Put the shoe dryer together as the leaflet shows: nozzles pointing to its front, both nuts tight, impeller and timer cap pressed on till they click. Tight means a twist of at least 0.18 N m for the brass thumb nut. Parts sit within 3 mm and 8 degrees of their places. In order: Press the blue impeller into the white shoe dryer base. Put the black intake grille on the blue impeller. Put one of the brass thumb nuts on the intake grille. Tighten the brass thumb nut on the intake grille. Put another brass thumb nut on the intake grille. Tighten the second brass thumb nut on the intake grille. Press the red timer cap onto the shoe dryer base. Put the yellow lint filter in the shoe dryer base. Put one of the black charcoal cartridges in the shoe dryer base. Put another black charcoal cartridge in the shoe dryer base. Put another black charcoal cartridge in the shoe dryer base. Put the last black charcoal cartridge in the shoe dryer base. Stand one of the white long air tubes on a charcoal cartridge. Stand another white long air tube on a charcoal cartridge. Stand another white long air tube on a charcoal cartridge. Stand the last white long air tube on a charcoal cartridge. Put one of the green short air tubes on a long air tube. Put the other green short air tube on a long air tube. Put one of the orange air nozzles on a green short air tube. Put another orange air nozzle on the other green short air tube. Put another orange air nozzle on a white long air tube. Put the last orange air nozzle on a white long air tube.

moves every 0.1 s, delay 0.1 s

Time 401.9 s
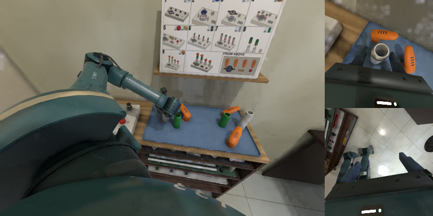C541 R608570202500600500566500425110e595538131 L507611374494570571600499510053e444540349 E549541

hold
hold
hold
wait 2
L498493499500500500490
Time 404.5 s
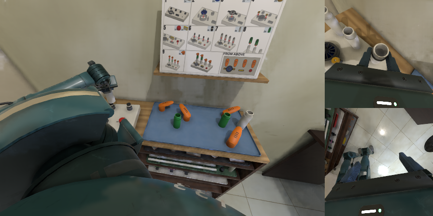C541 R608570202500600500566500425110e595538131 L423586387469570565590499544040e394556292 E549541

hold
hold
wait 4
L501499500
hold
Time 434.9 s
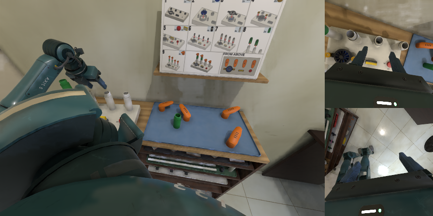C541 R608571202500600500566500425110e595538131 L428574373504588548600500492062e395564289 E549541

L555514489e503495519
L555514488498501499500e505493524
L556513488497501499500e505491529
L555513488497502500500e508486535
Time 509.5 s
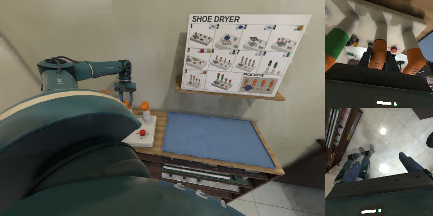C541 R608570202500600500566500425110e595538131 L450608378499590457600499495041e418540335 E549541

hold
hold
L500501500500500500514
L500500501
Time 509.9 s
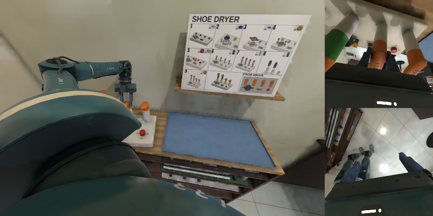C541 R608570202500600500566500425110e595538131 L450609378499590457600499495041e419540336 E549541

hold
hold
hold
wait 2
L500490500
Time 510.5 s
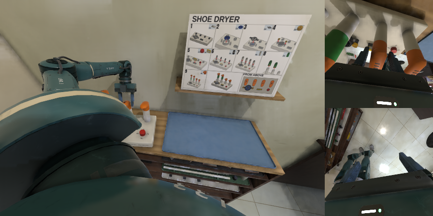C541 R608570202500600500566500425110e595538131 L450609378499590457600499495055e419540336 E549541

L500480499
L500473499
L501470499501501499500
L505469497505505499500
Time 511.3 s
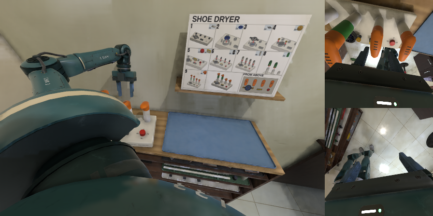C541 R608570202500600500566500425110e595538131 L455586377496596473598499479055e413536330 E549541

L522466505515516495500
L518473503512513495500
L513482502508509497500
L507491501504505498500
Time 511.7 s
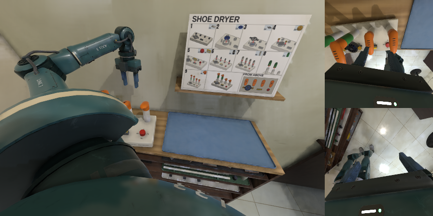C541 R608570202500600500566500425110e595538132 L463573378498600494591499459055e412536330 E549541

L503497501
hold
hold
L489501500501496499507e492501493
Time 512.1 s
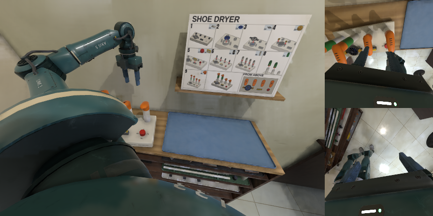C541 R608570202500600500566500425110e595538131 L464571379499600496590499456055e412536330 E549541

L477502501503492499500e485500484
L462503501505487498500e477498473
L451503501506483498500
L445502502507481498500
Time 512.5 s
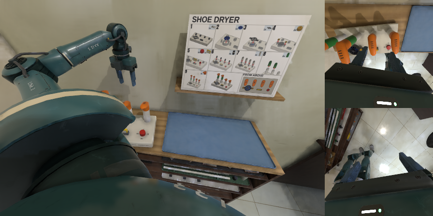C541 R608570202500600500566500425110e595538131 L453573379501600501595499469062e404536319 E549541

L444502502507481499500
L447503502507482499500
L452505502507483500500e486502471
L465507502505487500500
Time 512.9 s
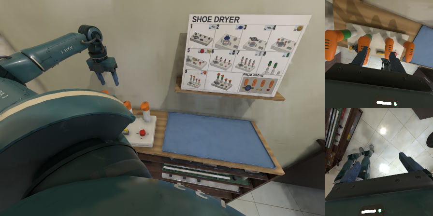C541 R608570202500600500566500425110e595538131 L433574380502599510600499492062e398534308 E549541

L478510502503492500500
L489507501
hold
hold
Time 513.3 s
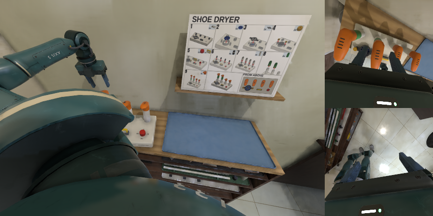C541 R608570202500600500566500425110e595538131 L422577381500599516600499506062e395535302 E549541

L501500500
hold
hold
L500511501500499500500
L500521502
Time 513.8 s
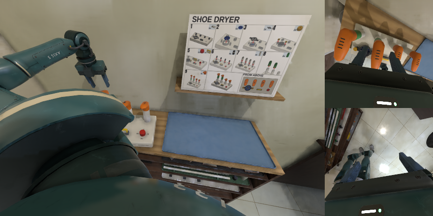C541 R608570202500600500566500425110e595538131 L422577381500599516600499506062e395535302 E549541

L500525503500499500500
L500522502
L500518501
L500515501e500505501
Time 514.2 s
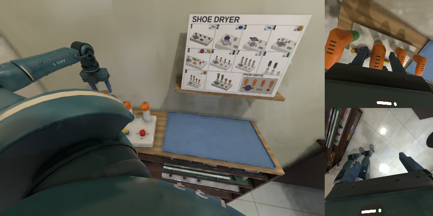C541 R608570202500600500566500425110e595538131 L422588382500599516600499507062e395536302 E549541

L500513501
L501511501
hold
hold
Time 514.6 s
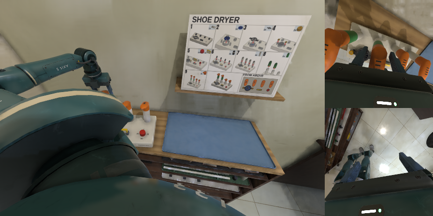C541 R608571202500600500566500425110e595538131 L422592382500599516600499507062e395537303 E549541

hold
L499500500500500500471
hold
hold
hold
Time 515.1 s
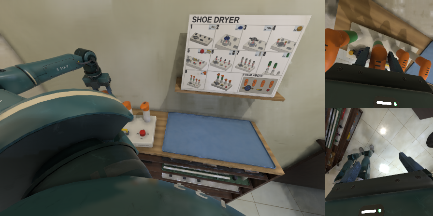C541 R608571202500600500566500425110e595538131 L422592382500599516600499507043e395537303 E549541

hold
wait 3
L501500500500502500500
L501500500500505501500
L501500500500506500500
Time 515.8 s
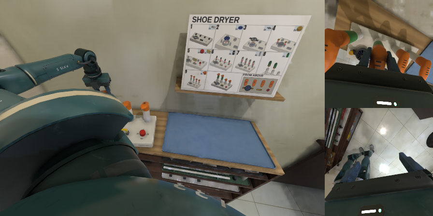C541 R608571202500600500566500425110e595538131 L422592382500599516600499505041e395537303 E549541

L500500500500506500500
L500501500500505500500
L500501500500504500500
L500501500500503500500
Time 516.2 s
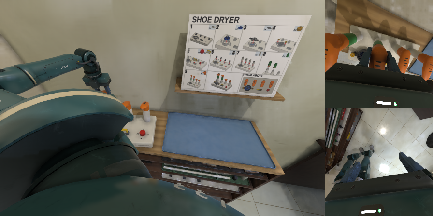C541 R608571202500600500566500425110e595538131 L422592382501599516600499498041e395537302 E549541

L500501500500503500500
L500501500500503500500
L500501500500502500500
hold
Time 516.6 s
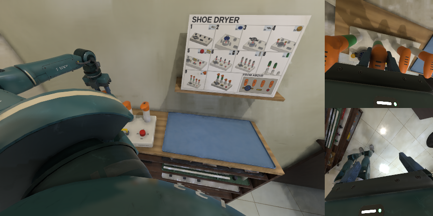C541 R608571202500600500566500425110e595538131 L422592382502599516600499493041e395537302 E549541

L500501500500501501500
hold
hold
L500500500500500500523
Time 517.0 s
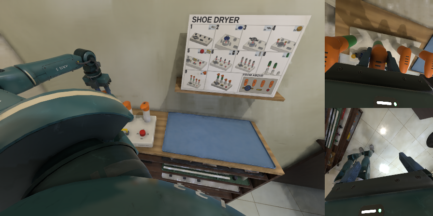C541 R608571202500600500566500425110e595538131 L422592382502599516600499492041e395537302 E549541

hold
hold
hold
hold
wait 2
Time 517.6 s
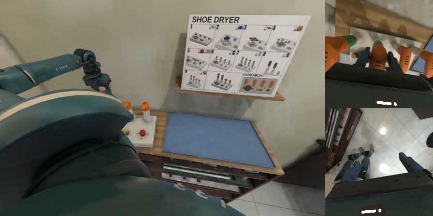C541 R608571202500600500566500425110e595538131 L422592382502599516600500492055e395537302 E549541

hold
hold
L500491500
L500481499
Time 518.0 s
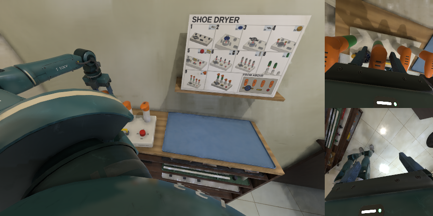C541 R608570202500600500566500425110e595538131 L423591382502599516600500492064e395537302 E549541

L500472497e500501500
L500466497
L500458499
L500452501
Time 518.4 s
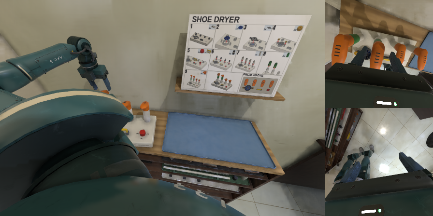C541 R608570202500600500566500425110e595538131 L422579381502599516600500492064e395536302 E549541

L500451502
L500453502e506485511
L500464501e505481506
L500476501e504481503
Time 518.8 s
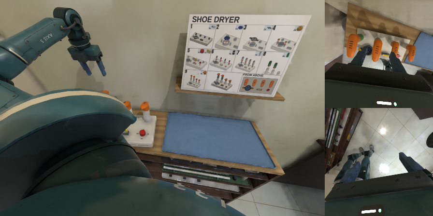C541 R608570202500600500566500425110e595538131 L422558381502599516600500492064e397530306 E549541

L500487501
hold
hold
hold
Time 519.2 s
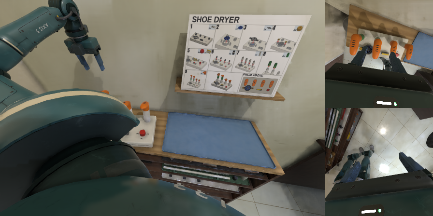C541 R608570202500600500566500425110e595538131 L422554382502599516600500492064e398527306 E549541

hold
hold
hold
hold
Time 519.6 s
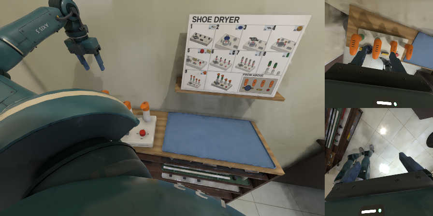C541 R608570202500600500566500425110e595538131 L422555382502599516600500492064e398527306 E549541

hold
hold
hold
hold
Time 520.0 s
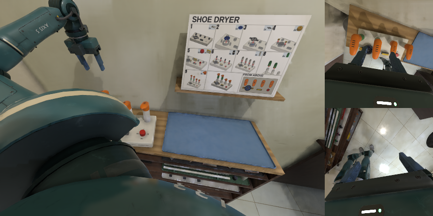C541 R608570202500600500566500425110e595538131 L422555382502599516600500492064e398527306 E549541

done
